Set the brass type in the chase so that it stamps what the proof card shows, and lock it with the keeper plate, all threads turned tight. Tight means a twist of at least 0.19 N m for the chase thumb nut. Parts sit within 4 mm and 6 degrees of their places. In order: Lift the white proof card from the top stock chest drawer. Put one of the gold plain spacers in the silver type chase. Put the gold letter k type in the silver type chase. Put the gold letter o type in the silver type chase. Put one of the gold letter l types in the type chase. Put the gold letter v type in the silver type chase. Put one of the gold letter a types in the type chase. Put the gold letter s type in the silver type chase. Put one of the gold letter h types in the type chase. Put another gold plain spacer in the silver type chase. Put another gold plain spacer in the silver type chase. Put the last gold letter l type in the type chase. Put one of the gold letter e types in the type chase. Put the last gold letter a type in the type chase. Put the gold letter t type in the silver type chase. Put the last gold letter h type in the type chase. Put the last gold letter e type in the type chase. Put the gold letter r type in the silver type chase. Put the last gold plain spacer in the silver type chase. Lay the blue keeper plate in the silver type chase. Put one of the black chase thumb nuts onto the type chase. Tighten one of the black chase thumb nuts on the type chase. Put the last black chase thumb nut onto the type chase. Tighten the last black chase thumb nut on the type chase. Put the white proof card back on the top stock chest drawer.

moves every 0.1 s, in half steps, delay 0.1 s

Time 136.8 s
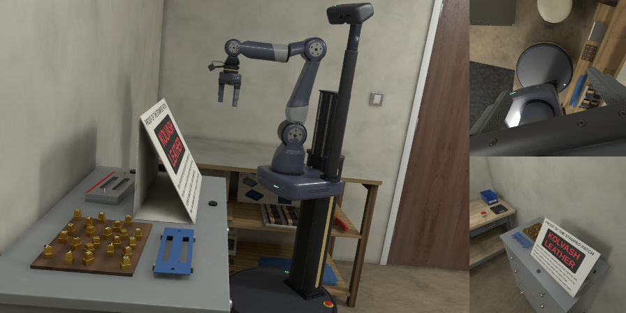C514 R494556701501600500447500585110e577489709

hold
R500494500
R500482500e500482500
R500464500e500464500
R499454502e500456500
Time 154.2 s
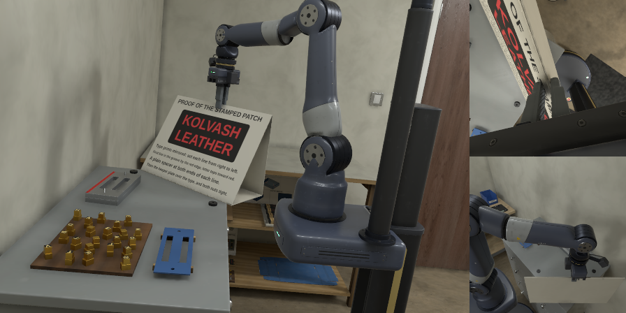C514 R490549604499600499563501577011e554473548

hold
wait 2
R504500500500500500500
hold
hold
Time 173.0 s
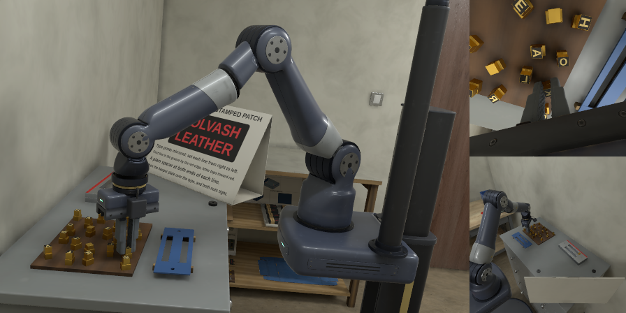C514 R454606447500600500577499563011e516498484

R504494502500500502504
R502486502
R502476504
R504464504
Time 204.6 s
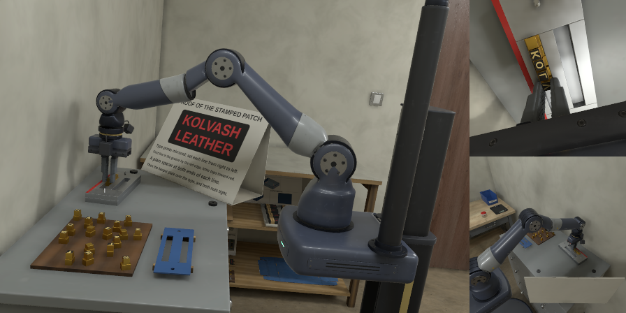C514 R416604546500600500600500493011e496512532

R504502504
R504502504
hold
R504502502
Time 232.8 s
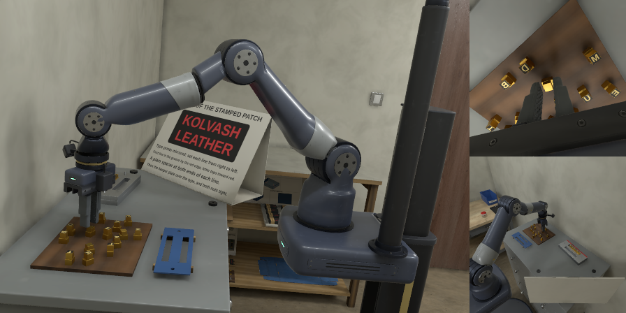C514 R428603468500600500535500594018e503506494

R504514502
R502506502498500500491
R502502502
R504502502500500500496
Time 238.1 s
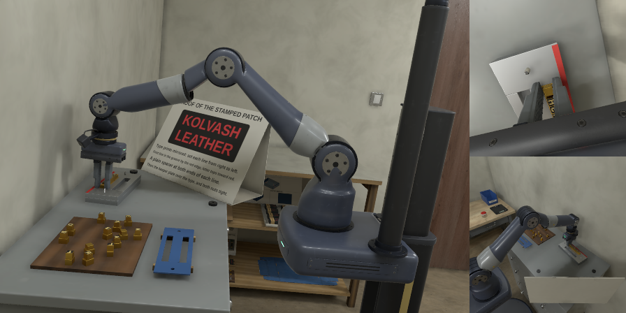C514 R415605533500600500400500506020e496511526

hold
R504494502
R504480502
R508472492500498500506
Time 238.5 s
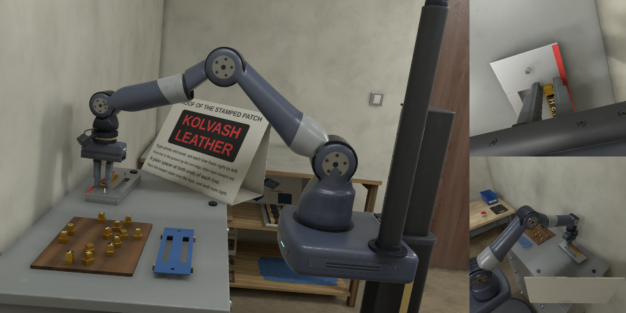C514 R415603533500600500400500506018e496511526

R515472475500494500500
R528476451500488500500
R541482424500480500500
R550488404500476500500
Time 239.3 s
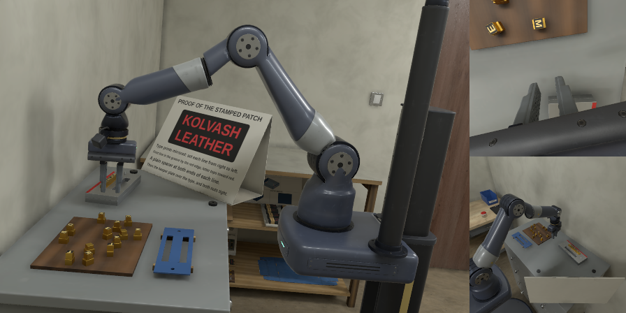C514 R430596502499600501402500479024e507498512

R557502389498472498500
R553506395500472500500
R554508401500474500500
R546514416498478500500
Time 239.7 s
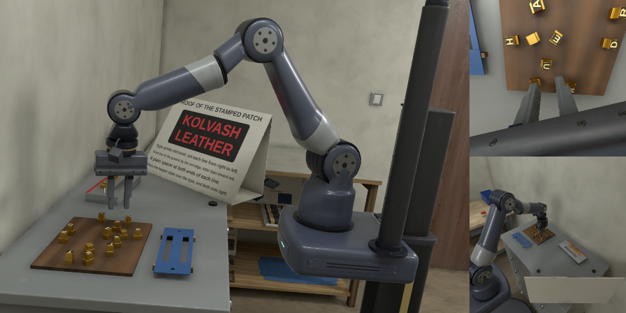C514 R442597478500600501409500458024e513494502

R531520443498484500500
R519520469
hold
R504502500500498500500
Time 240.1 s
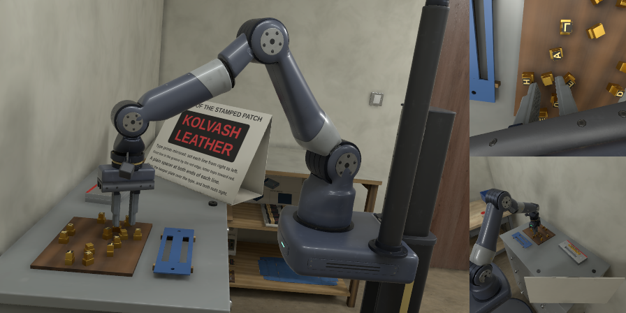C514 R447601466500600500414500450024e515494495

hold
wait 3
R502500504
R502500506
R502500504
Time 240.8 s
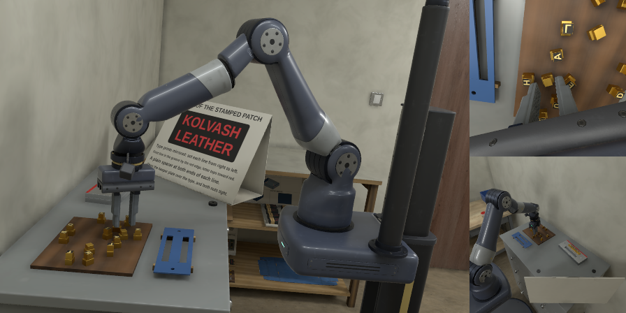C514 R447601467500600500414500449024e515494495

hold
hold
R502500502500500500494
hold
hold
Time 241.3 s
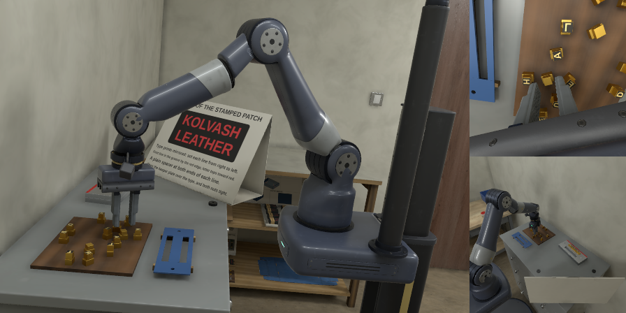C514 R447601467500600500414500449024e515494495

hold
R504502502
R504510502498504500500
R502520502498506500500
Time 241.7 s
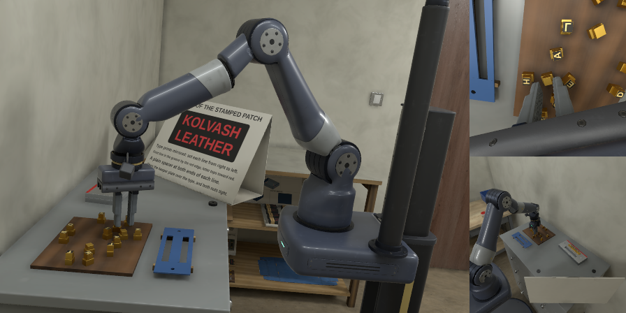C514 R447601467500600500414500449018e515494495

R502526502500504500500
R504522502
R504514502
R502506502500500500491
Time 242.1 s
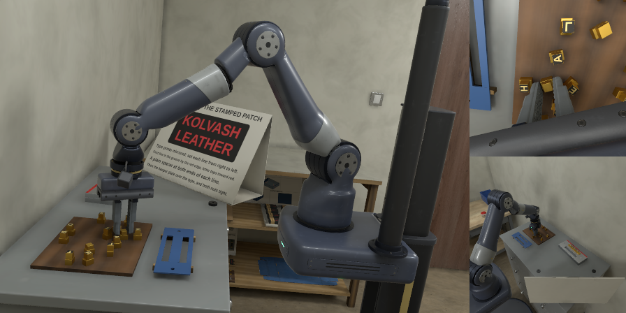C514 R447606467500600500413500452018e514496494

R502502502
hold
R504500502500500500496
hold
R502500502500500500496
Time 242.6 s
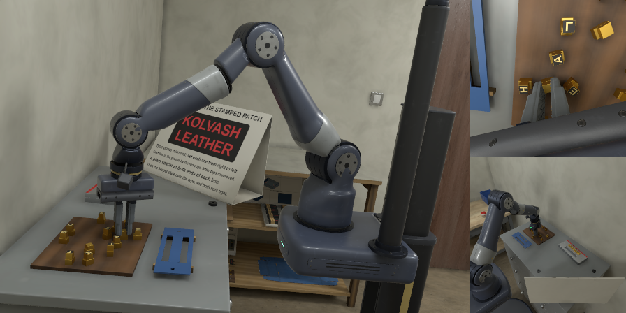C514 R447606467500600500413500452011e513496494

R502500502500500500504
R502492504
R504480502
R504468502
R502462504
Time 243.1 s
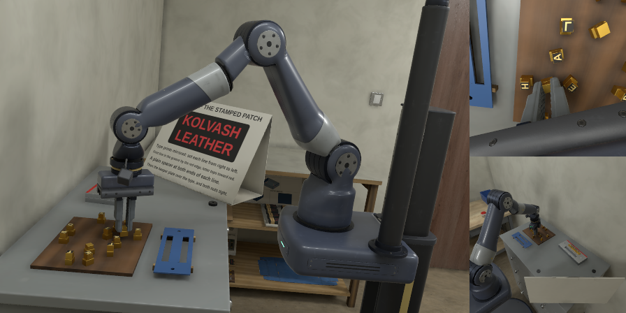C514 R447603467501600500413501452011e514495494

R499462518500504500500
R494468538500508500500
R487478569500512500500
R480484593500516500500
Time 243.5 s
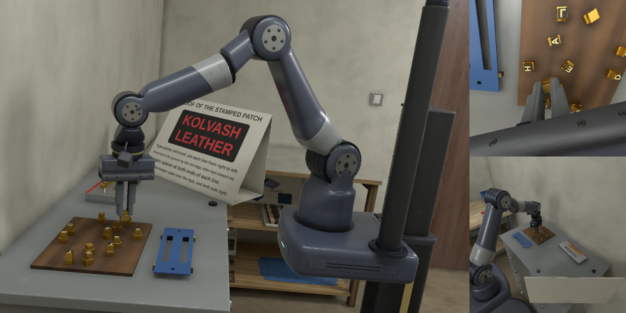C514 R446595473500600500411501455011e517492497

R479492607500518500500
R477496615500518502500
R477500615500520502500
R477500613500520500500
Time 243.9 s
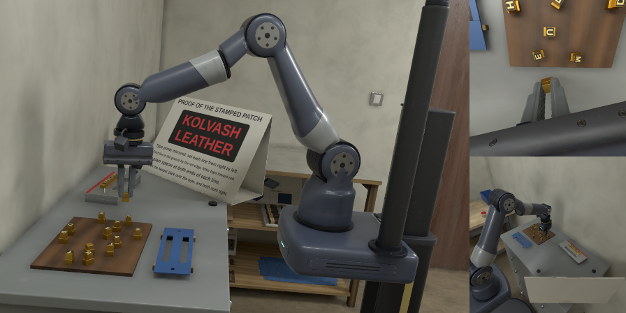C514 R441594496500600500405500468011e516491508

R475502615502520500500
R477500613502520500500
R477500613500520500500
R475500611500520502500
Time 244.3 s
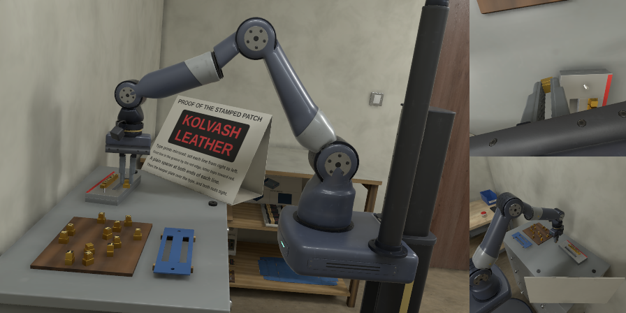C514 R435594521501600500401500483011e512492518

R477502611502518502500
R477504613502518500500
R479506607500518500500
R480510597500518500500
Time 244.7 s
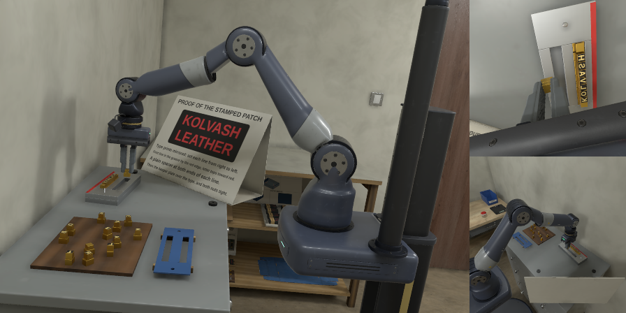C514 R429594545500600500400500497011e508497530

R487516575500514500500
R492520546502508502500
R497514522502504502500
hold
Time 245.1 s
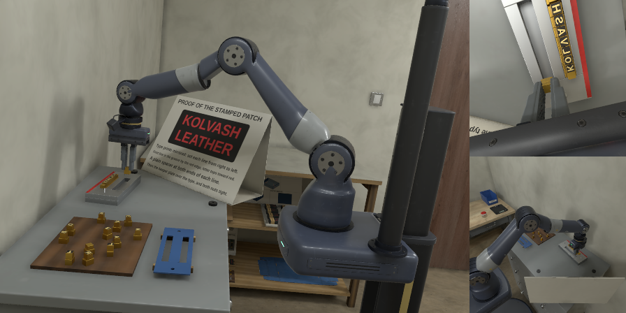C514 R426597559500600500400500506011e504504538

R504502500
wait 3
R504500498
R504500496
hold
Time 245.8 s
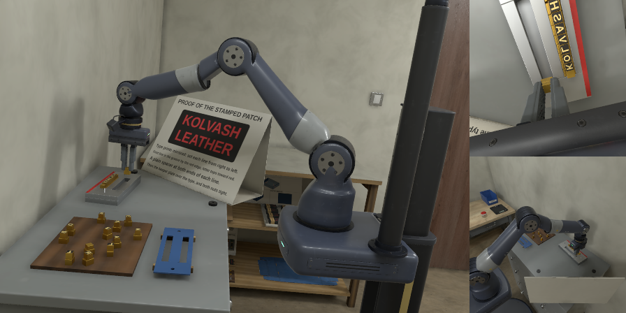C514 R426598560500600500400500506011e504504538

hold
hold
R504508502
R504516502
R504520500
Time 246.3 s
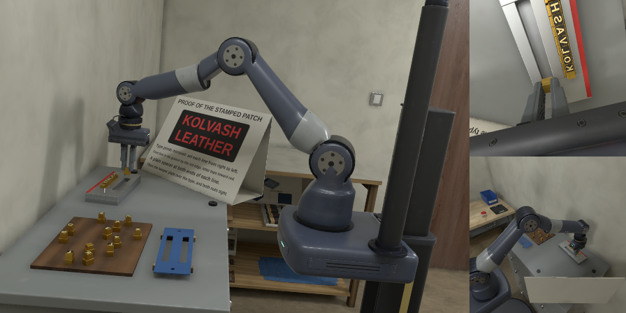C514 R426598559500600500400500506011e504504538

R502520500
R502518500
R504516502
R504514502
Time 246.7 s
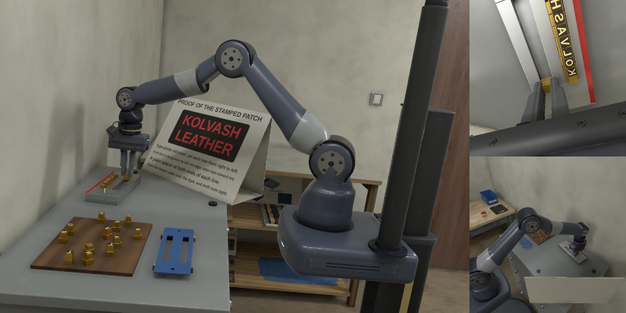C514 R426602559500600500400500506011e502506538

R504510504
hold
R504502502
hold
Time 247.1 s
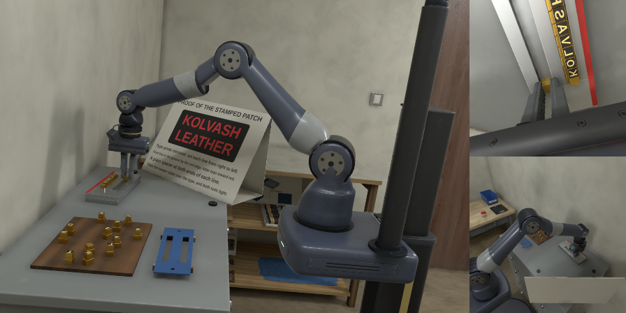C514 R426604560500600500400500506011e502506539

hold
R504502500500500500510
R504502500500500500507
hold
hold
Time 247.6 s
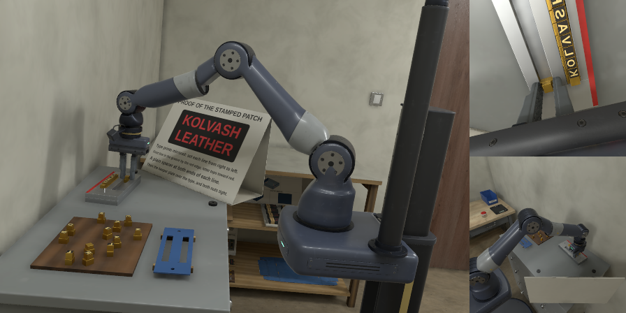C514 R426605560500600500400500506018e502507539

R502492500
R502480500
R506472490500504500503
R509472474500508500500
R512476445500516500500
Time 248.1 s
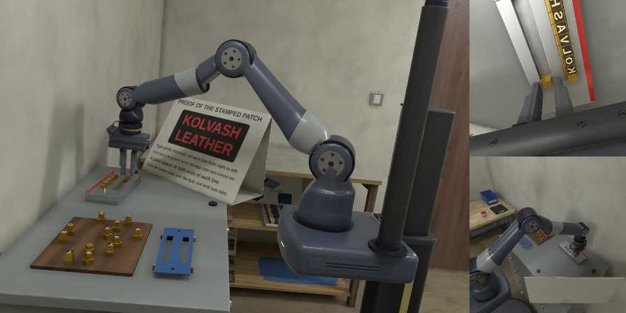C514 R426601559500600500400500508018e503505538

R518482415500528500500
R521488391500536500500
R523494383500538500500
R523500379498538500500
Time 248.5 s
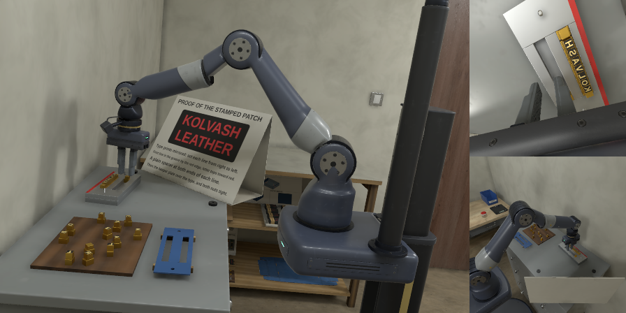C514 R429597542500600500404500526021e507499530

R523500379498540500500
R523500379498540500500
R523502379498540500500
R525502379498540500500
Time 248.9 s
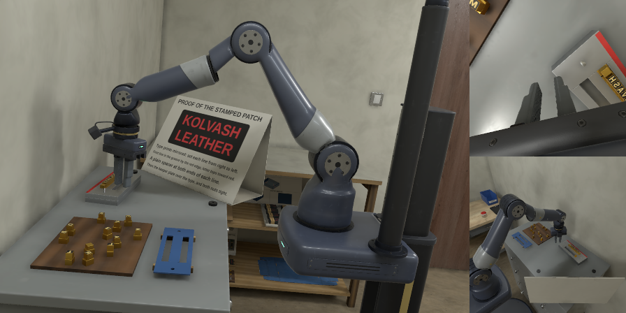C514 R433596516500600500416500554021e510495517

R525500383500540500500
R525500379498540500500
R523500383498538500500
R523502381498540498500
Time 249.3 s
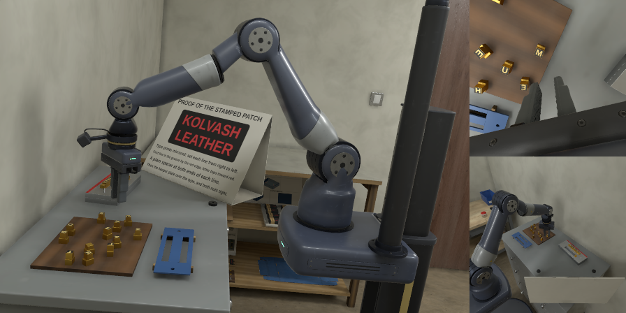C514 R438596489499600500435499576021e512494505

R523502383498540498500
R523504383498540500500
R521510391498536500500
R518516409498530500500
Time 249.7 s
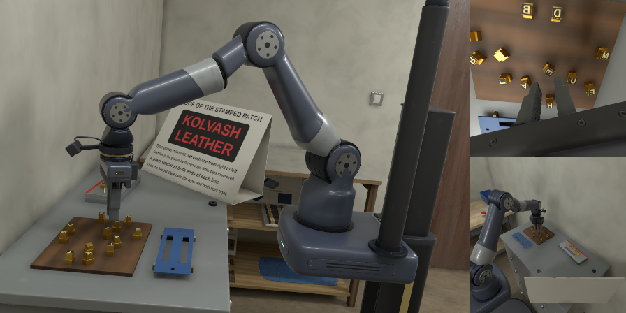C514 R442597462500600500461500592021e513497493

R513520437500522500500
R510518465500512500500
R505510488
hold
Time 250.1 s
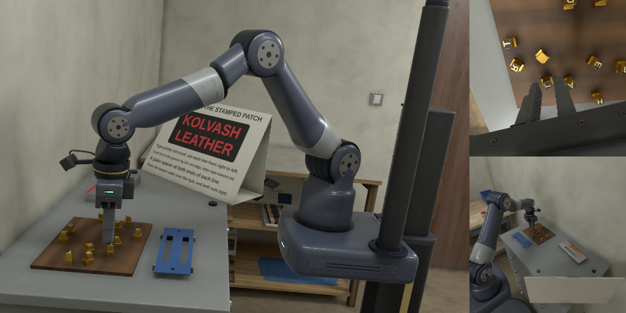C514 R445600447500600501477499597021e512501485

R502500504498500500500
hold
hold
hold
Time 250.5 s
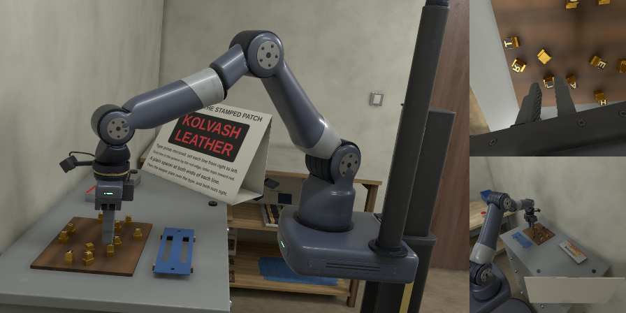C514 R444601447500600500478500597021e512501485

hold
R504500504
R504500506
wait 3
R502510502500502500497
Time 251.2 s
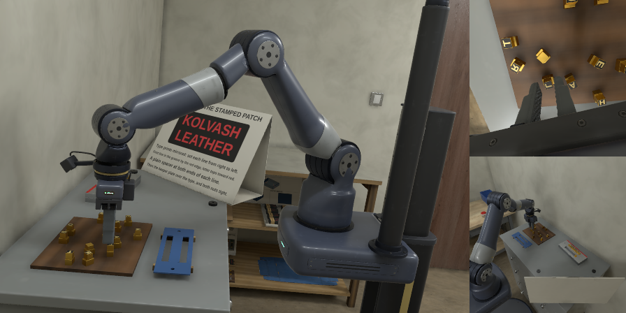C514 R445601447500600500478500597021e512501485

R502520502500504502500
R504524502
R504522502500502500500
R502516502
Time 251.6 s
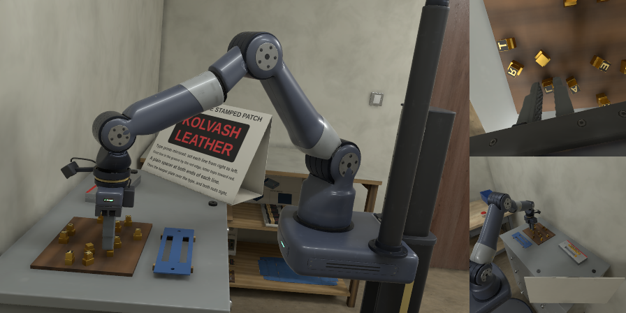C514 R445605447500600500480500598018e512502484

R502508502500500500491
hold
R504500504500500500495
hold
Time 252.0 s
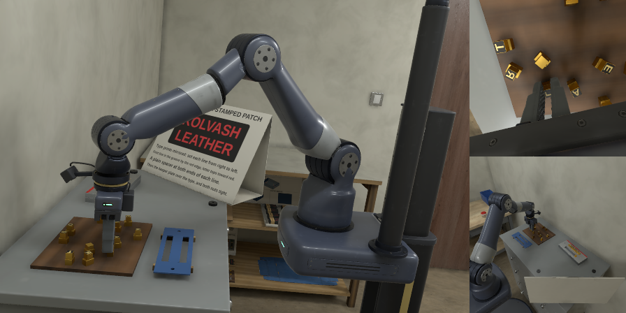C514 R445606447500600500480500598011e511503484

R502498502
R502490502500500500504
R504480502
R504468502
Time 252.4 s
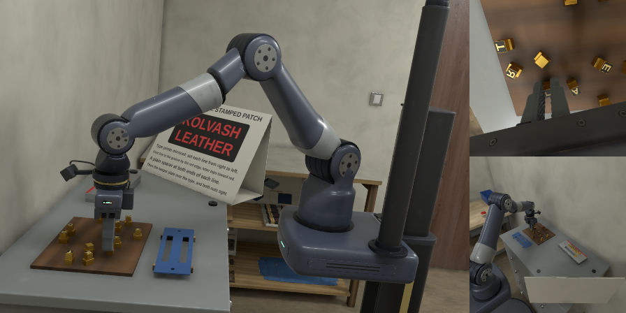C514 R445605447500600501480500598011e511503484

R502460504498498502500
R499464520500494500500
R496470540500488500500
R491478568500478500500
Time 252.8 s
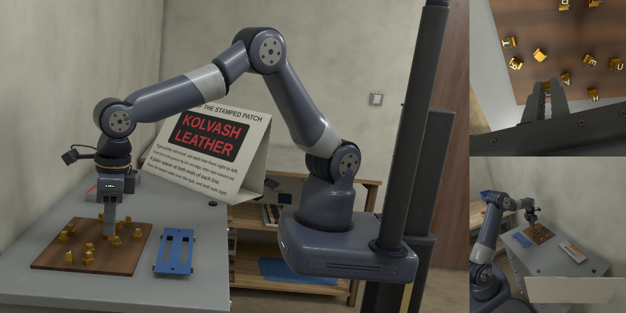C514 R444597450500600500477500597011e513499486

R486484595500468500500
R483492611500462500500
R481496617500460500500
R483498617502462500500
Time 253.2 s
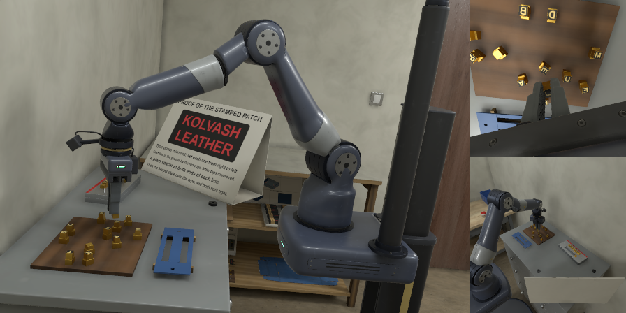C514 R440594471500600499453501588011e514495496

R483500617502460502500
R483500617502460502500
R481500619502460500500
R481500617500460500500
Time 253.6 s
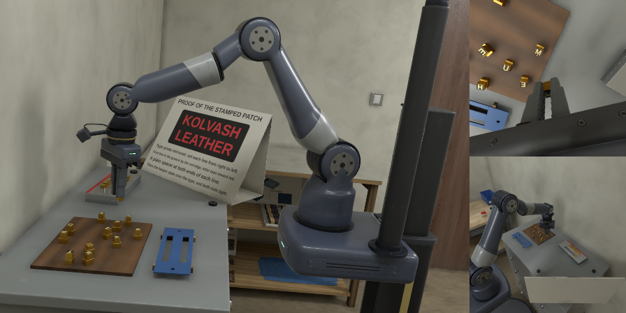C514 R436594496500600500429500571011e513493507

R481502617500460500500
R483502615502460502500
R483502615502460502500
R481500617502460500500
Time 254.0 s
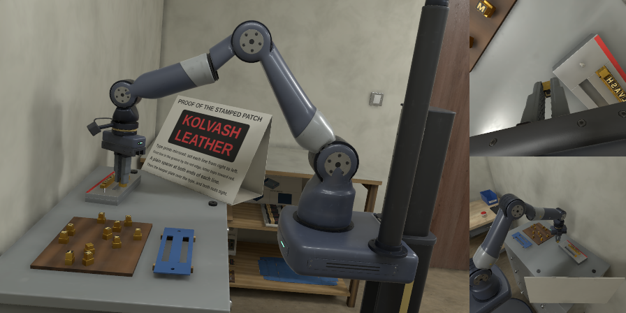C514 R432594521500600500411500546011e510494519

R483502617502460500500
R485506611500460500500
R485510603500464502500
R489518575502474502500
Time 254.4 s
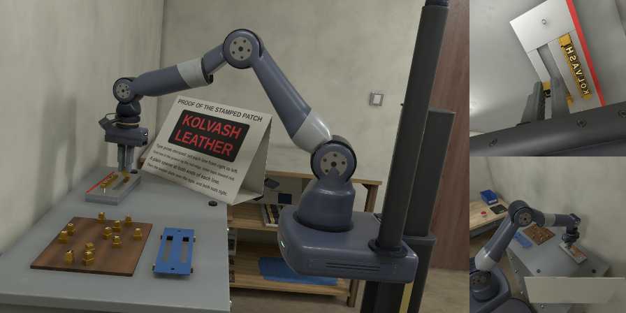C514 R427595546500600499402501518011e506499530

R494520546502482500500
R499512522
hold
R504500500500500502500
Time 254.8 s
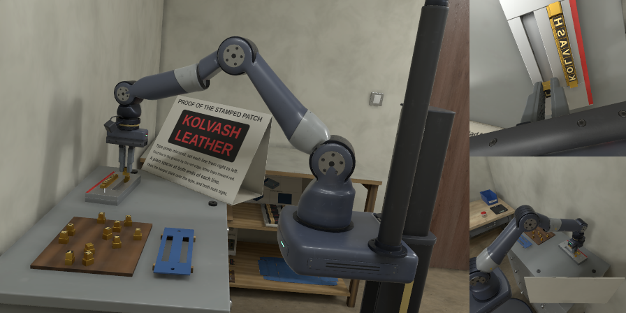C514 R425598555501600500400501507011e503504536

hold
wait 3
R502502498
R502502496
hold
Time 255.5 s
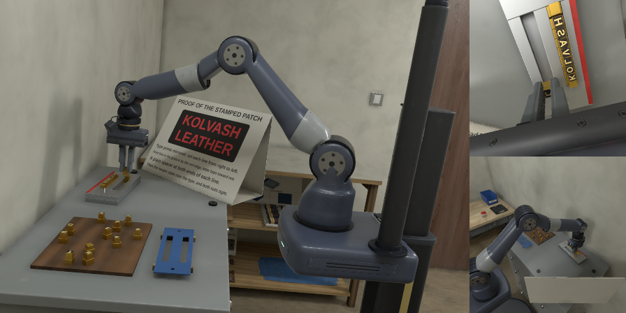C514 R425598555500600500400500507011e504503536

hold
hold
R506508502
R506514502
R504518500
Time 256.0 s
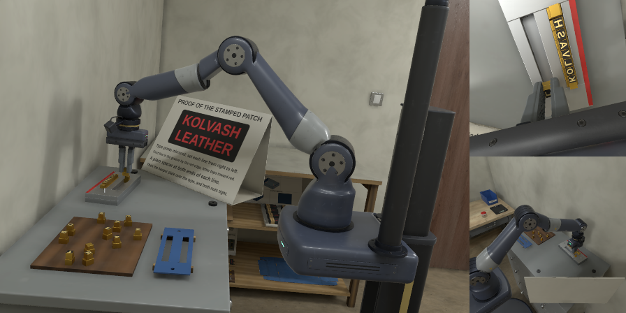C514 R425598555500600500400500507011e504503536

R504520500
R504520500
R502518502
R504514502
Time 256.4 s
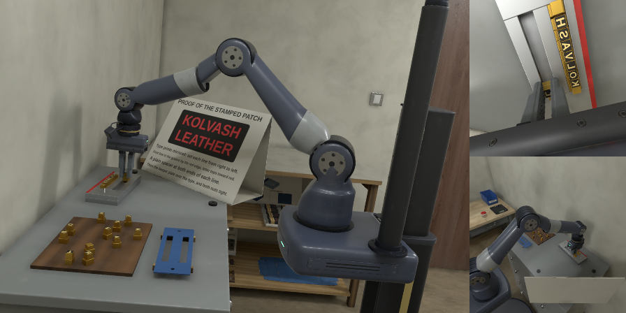C514 R426602555500600500400500507011e502505536

R504508504
R504504504
R504504502
hold
